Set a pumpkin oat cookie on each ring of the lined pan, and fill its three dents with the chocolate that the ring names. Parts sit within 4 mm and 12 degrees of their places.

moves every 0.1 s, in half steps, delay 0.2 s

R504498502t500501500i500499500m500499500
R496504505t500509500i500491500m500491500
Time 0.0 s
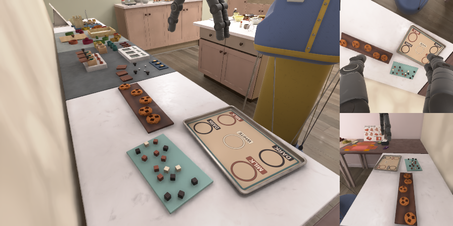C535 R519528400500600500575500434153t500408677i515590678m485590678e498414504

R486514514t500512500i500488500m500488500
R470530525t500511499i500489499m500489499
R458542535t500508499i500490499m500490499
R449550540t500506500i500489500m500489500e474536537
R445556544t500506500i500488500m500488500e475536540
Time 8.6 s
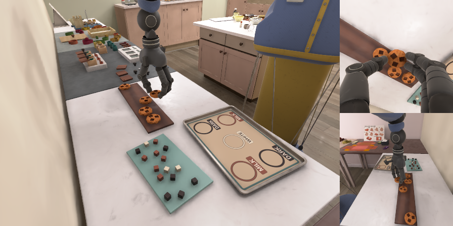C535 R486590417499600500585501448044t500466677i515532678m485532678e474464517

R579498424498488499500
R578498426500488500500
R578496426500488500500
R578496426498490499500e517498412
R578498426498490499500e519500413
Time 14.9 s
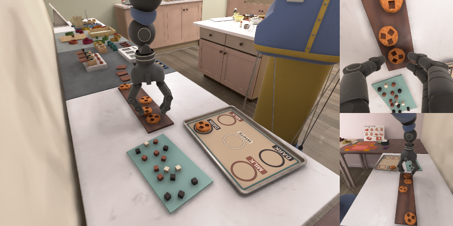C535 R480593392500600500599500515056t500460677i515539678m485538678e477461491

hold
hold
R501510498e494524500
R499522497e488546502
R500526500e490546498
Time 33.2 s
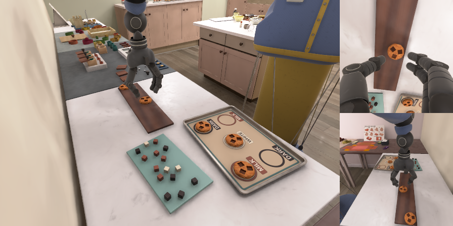C535 R470592426501600499583500556056t500460676i515538678m485539678e474465527

hold
hold
R501510498
R499522497
R500526500e497512486
R502522501
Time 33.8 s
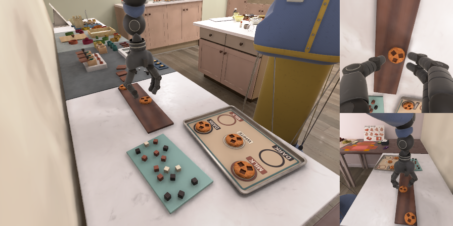C535 R469595426500600500583500556056t500460676i515538678m485539678e473467526

R504514502
R504510500e496524500
Re496522505
hold
hold
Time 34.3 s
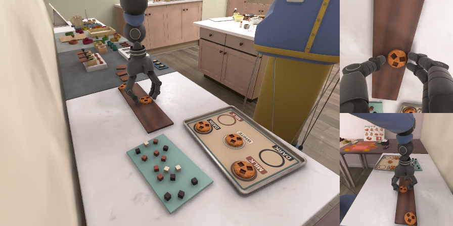C535 R469600426500600500583500556056t500460676i515538678m485539678e473469525

R502496501t500504500i500496500m500496500
Rt500505500i500495500m500495500
Rt500505500i500495500m500495500
Rt500505500i500495500m500495500
Rt500505500i500495500m500495500
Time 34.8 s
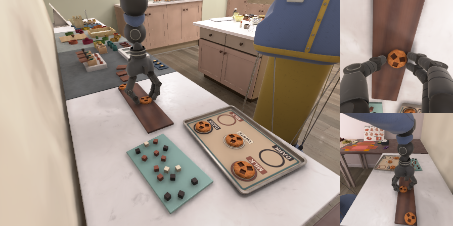C535 R469600426500600500583500556049t500464677i515535678m485535678e472470526

Rt500501500i500499500m500499500
Rt500503499i500498499m500498499
Rt500506498i500496499m500496499
Rt500508498i500494499m500494499
Rm500494499
Rt500508499i500494499m500493499
Rt500508498
hold
R503496499
R503488499
R504476500
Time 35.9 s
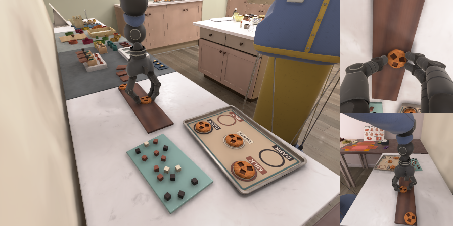C535 R469600426500600500583500556043t500467676i515532678m485532678e472470526

R507462499500506500500
R515454495500512500500
R539456484502520501500
R566466471502526501500e501486472
R588480458500528500500e500492452
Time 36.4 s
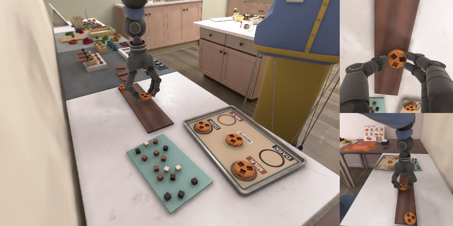C535 R471593426500600499586500551044t500467676i515532678m485532678e473467526

R599492454500528500500e499496445
R604496452500526500500e499498439
R606498453501528498500e501498434
R606498453501528498500
R606498453501528498500
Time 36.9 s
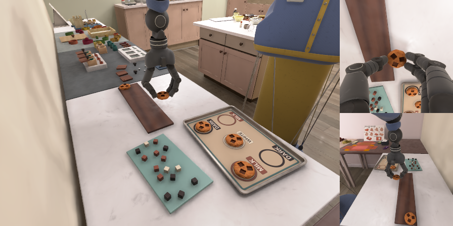C535 R495589415499600500596501528043t500467676i515532678m485532678e474465511

R604496452500528500500e506504422
R604498452498528499500e512500418
R606498453499528497500
R606498453499528497500
R606498453501528498500e519506411
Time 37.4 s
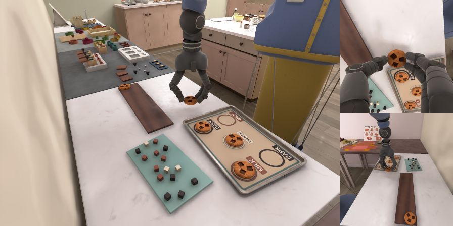C535 R519589404499600500600501505043t500467676i515532678m485532678e476464493

R601502455500528500500e525506408
R583512461500528500500e520516424
R563524472498526499500e515528443
R537530485499522497500e507530466
R516526493499518497500
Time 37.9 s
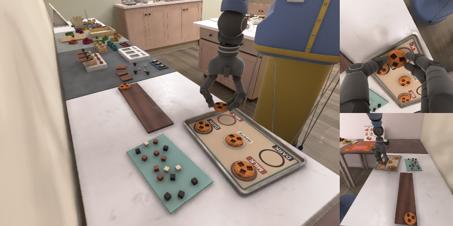C535 R544591392499600500598501480043t500467676i515532678m485533678e482465469

R504516500
R504504502500504500500
hold
hold
R501506498
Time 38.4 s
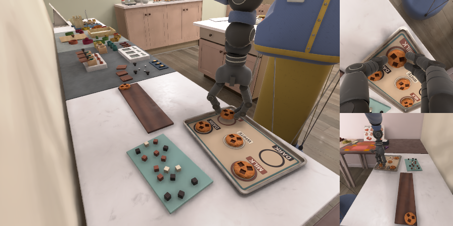C535 R549597390500600500594500467043t500467676i515532678m485533678e484470464

R497516497
R499518497500498500500
R501514498
R504510500
R504508502
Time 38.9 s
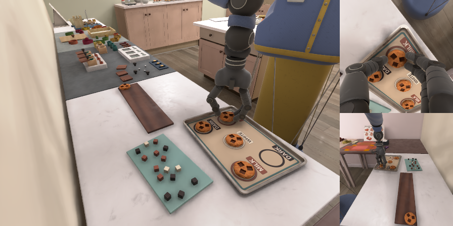C535 R549600389500600500595500468043t500467676i515532678m485533678e483472463

hold
hold
hold
Rt500504499i500497499m500497499
Rt500501500i500499500m500499500
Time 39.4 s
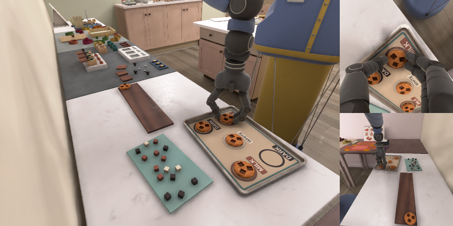C535 R549601389500600500595500468045t500466677i515533678m485533678e483473463

Rt500499500i500502500m500502500
Rt500497500i500503500m500503500
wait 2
R503492499
R503484499
R502470501
R501456503
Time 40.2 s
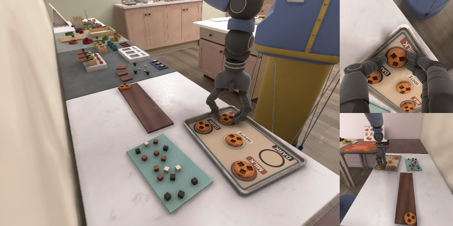C535 R549600389500600500595500468050t500463677i515536678m485536678e483473463

R487450512t500497500i500503500m500503500
R463454528e485470557
R439468544e478478580
R422482554500498500500e474492595
R415494560e470508604
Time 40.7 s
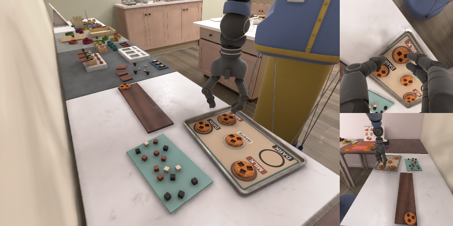C535 R541590394500600500595500468055t500461677i515538678m485538678e481465475

R413498559e476506600
R413498559
R415498560
R414496562501498503500
R413496559e491506596
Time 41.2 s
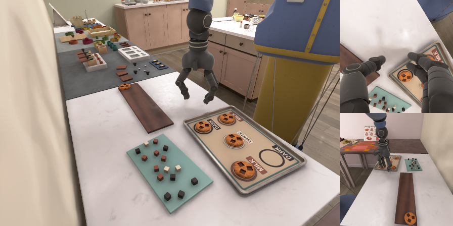C535 R518590410501600500595499469056t500460677i515538678m485539678e474467501

R414496558e495506591
R413498559e498510590
R415498560e500514584
R413498559e502512585
R413496559499498502500e505514582
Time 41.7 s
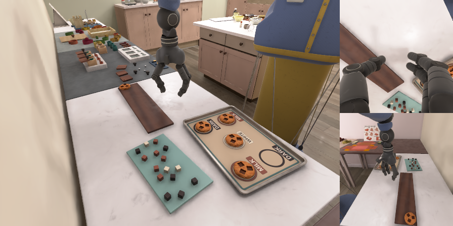C535 R494590425500600500595500470056t500460677i515538678m485539678e473469525

R414496562e507518572
R415496560e508516566
R414496558e509514558
R413496559e510514556
R414498562501498503500e510512549
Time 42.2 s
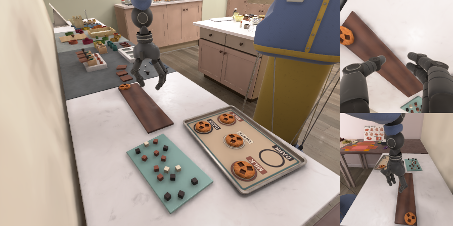C535 R471589441501600499596499471056t500460677i515538678m485539678e474472544

R414498562
R413496559
R419498555
R433502548
R451508534e501506507
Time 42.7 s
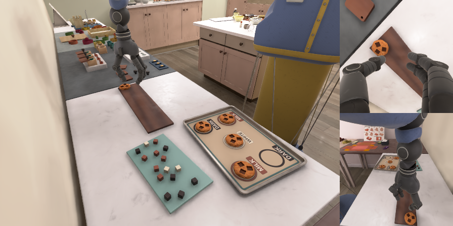C535 R448590456500600499596499471056t500460677i515538678m485539678e477476557

R470514520501498503500
R487512510
hold
R502498501
hold
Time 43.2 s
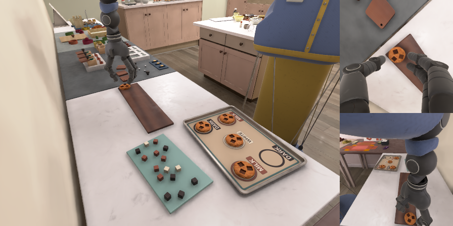C535 R440593462500600500596500472056t500460677i515538678m485539678e477477559

hold
R504510500
R504522500
R504526502
R504522502
R502514501
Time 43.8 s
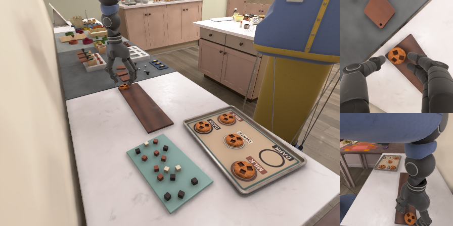C535 R440595461499600500596500472056t500460677i515538678m485539678e477478558

R503508499
R504504500
hold
hold
R502496501t500504500i500496500m500495500
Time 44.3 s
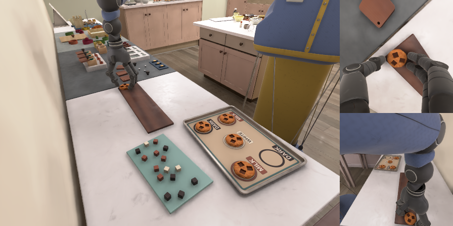C535 R440600462499600500596501472056t500460677i515538678m485539678e476480558

Rt500505500i500495500
Rt500505500i500495500m500495500
Rt500505500i500495500m500494500
Rt500501500i500499500m500494500
Rm500499500
Rt500504499i500497499m500498499
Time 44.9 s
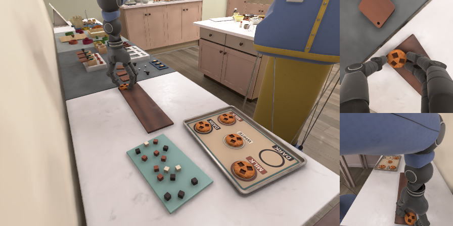C535 R440600462499600500596500472046t500465677i515534678m485532679e476480558

Rt500508498i500495498m500496498
Rt500509497i500494498m500494498
Rt500509498i500494499
hold
hold
R503486499
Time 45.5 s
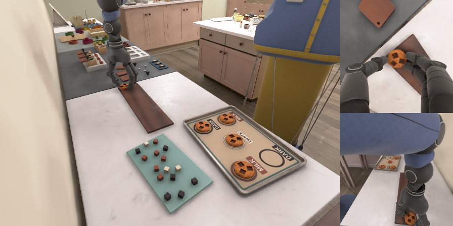C535 R440600462499600500596500472044t500466676i515533678m485532678e476480558

R503474499
R505460498
R512454492500498500500
R533456472500496500500e498480484
R554466453500496500500e494478467
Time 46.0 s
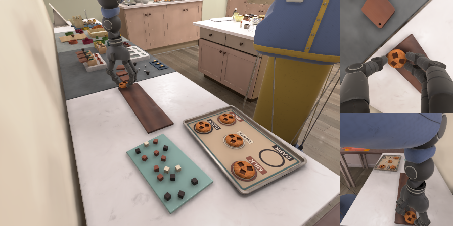C535 R440595461499600500596500472044t500466676i515533678m485532678e477478559

R570480434500494500500e489482452
R578490426501494498500e487486443
R582496426501496498500
R582498428500496500500
R582498428500494500500
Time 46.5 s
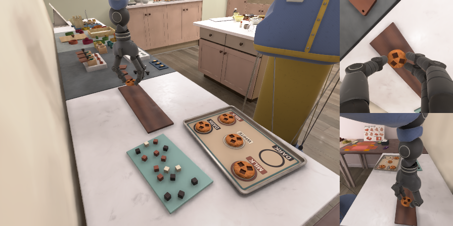C535 R456589447500600500597500477044t500466676i515533678m485532678e475473547

R582496426e489490431
R582496426499494497500e493486423
R582496426e494488424
R582498426498494499500e495494422
R582498426500494500500e497496419
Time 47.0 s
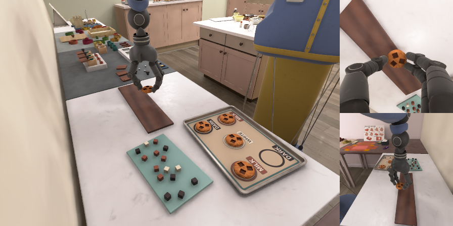C535 R477589428500600500598500481044t500466676i515533678m485532678e473469528

R582496428500494500500e499496418
R582496428498496499500e504494417
R582496426498496499500
R582498426501494498500
R582496426501494498500
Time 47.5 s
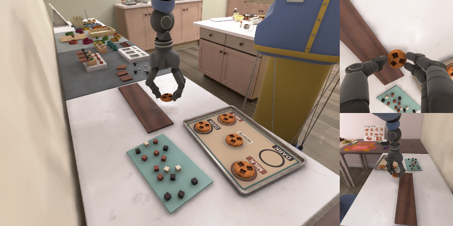C535 R498589409499600500599501485044t500466676i515533678m485532678e474466504

R582496426498494499500e516500409
R582498428e519498411
R582496428498496499500e525496408
R582496428500494500500
R582496426500494500500
